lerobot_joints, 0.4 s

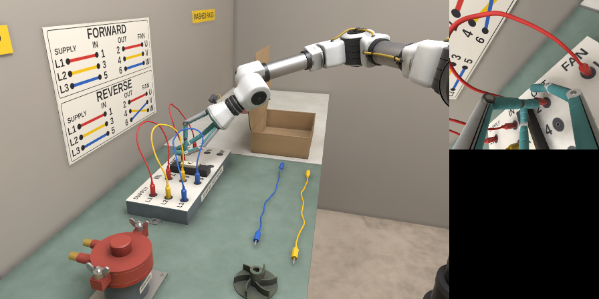R joints 99 64 -107 95 -113 26 29, 740 -265 96, 76 25 -60, -57 -19 -80, 29, tips 0 24 183, 17 10 200, -17 10 200. Torso joints 290. Base. Camera 313 638 514, 27 -88 -40, -96 -29 0
{"j1.pos": 98.8, "j2.pos": 63.7, "j3.pos": -107.0, "j4.pos": 94.9, "j5.pos": -112.8, "j6.pos": 26.1, "j7.pos": 28.5, "grip.pos": 17, "thumb_x.pos": 0.0, "thumb_y.pos": 24.1, "thumb_z.pos": 182.6, "index_x.pos": 17.1, "index_y.pos": 9.7, "index_z.pos": 199.5, "middle_x.pos": -17.1, "middle_y.pos": 9.6, "middle_z.pos": 199.7, "t1.pos": 289.5, "forward.pos": 0.0, "left.pos": 0.0, "turn_left.pos": 0.0}

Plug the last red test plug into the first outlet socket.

{"j1.pos": 97.5, "j2.pos": 63.2, "j3.pos": -107.2, "j4.pos": 94.1, "j5.pos": -114.0, "j6.pos": 24.9, "j7.pos": 29.4, "grip.pos": 20, "thumb_x.pos": 0.0, "thumb_y.pos": 31.1, "thumb_z.pos": 182.6, "index_x.pos": 17.0, "index_y.pos": 9.7, "index_z.pos": 199.6, "middle_x.pos": -17.0, "middle_y.pos": 9.6, "middle_z.pos": 199.8, "t1.pos": 288.5, "forward.pos": 0.0, "left.pos": -0.1, "turn_left.pos": 0.0}
